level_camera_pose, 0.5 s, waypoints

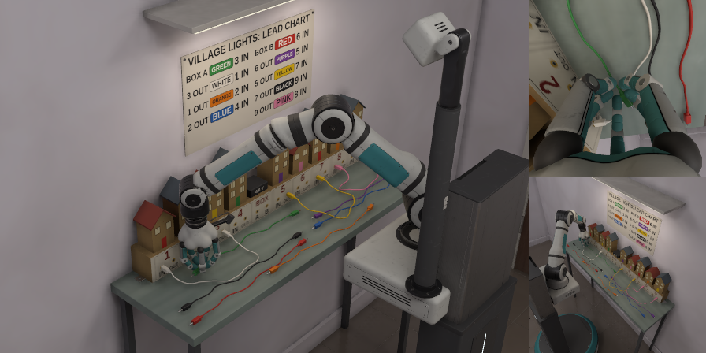R -160 1318 1785, 5 99 11, -42 12 -90, 20, tips 0 -16 147, 15 -5 146, 12 15 148, -12 15 148, -15 -5 146. Base. Camera 2229, 1 50 86, 100 -1 0
R460830696505599511458512410020t500500500i500500500m500500500r500500500l500500500 B500500500

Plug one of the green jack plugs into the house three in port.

R462826701505599511447512416004t500499500m490496495r509497496l499500500
